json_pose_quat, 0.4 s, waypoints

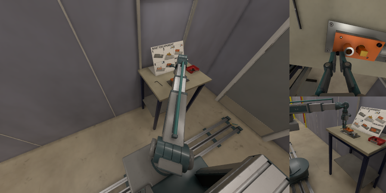R 566 -458 915, 0 0 -100, 24 -97 0, 8. Base. Camera 24 137 1558, 58 -27 -77, -43 -90 0
{"arm": {"position": [0.566, -0.458, 0.915], "rotation": [0.001, 0.993, 0.121, 0.001], "gripper": 0.008}, "base": [0.000, 0.000, 0.000]}

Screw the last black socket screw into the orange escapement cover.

{"arm": {"position": [0.567, -0.454, 0.915], "rotation": [0.002, 0.990, -0.141, 0.000], "gripper": 0.005}}
